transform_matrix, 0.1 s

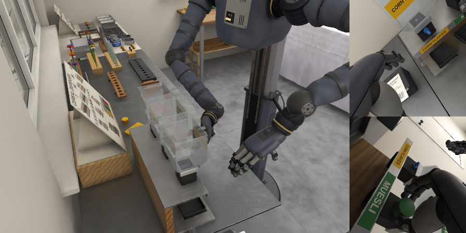R 490 138 192, 98 -18 1, 18 98 0, 30, tips 15 23 124, 24 68 125, 5 68 125, -10 43 56, -22 42 51. L 429 399 243, 0 0 -100, -94 34 0, 96, tips 15 23 117, 22 -117 118, 4 -118 118, -12 -118 115, -28 -115 95. Base. Camera 938 757 819, -46 -69 -56, -81 58 -5
right matrix: 0.012 0.183 0.983 0.490 0.000 0.983 -0.183 0.138 -1.000 0.002 0.012 0.192; gripper: 0.030; thumb: 0.015 0.023 0.124; index: 0.024 0.068 0.125; middle: 0.005 0.068 0.125; ring: -0.010 0.043 0.056; little: -0.022 0.042 0.051
left matrix: -0.338 -0.941 0.002 0.429 -0.941 0.338 -0.002 0.399 0.001 -0.003 -1.000 0.243; gripper: 0.096; thumb: 0.015 0.023 0.117; index: 0.022 -0.117 0.118; middle: 0.004 -0.118 0.118; ring: -0.012 -0.118 0.115; little: -0.028 -0.115 0.095
base: 0.000 0.000 0.000

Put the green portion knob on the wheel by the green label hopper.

right gripper: 0.035; thumb: 0.015 0.020 0.124; index: 0.024 0.071 0.125; middle: 0.005 0.072 0.125; ring: -0.011 0.044 0.055; little: -0.021 0.041 0.052
